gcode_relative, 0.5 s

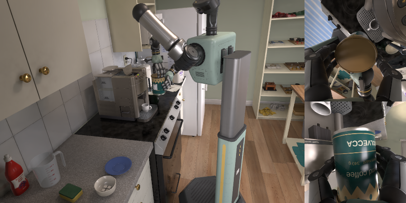R 436 71 260, 11 91 -41, -99 11 -2, 92, tips 0 -55 145, 23 54 147, 0 55 146, -23 53 147. L 434 75 347, -7 5 -100, 92 -39 -8, 101, tips 0 62 145, 23 -52 147, 0 -57 146, -23 -52 147. Base. Camera -552 1174 790, 64 -65 -41, -74 -67 -9

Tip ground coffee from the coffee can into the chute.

T1 G91 G1 X-0.3 Y0.3 Z0.1 A0.0 B0.0 C0.0 S77.3
T2 G91 G1 X4.9 Y-1.8 Z-6.4 A-2.1 B-4.3 C-0.2 S85.8
T2 M100 (thumb) 0.0 1.7 0.7
T2 M100 (index) 0.0 -1.6 0.7
T2 M100 (middle) 0.0 -1.2 0.8
T2 M100 (ring) 0.0 -1.1 0.0
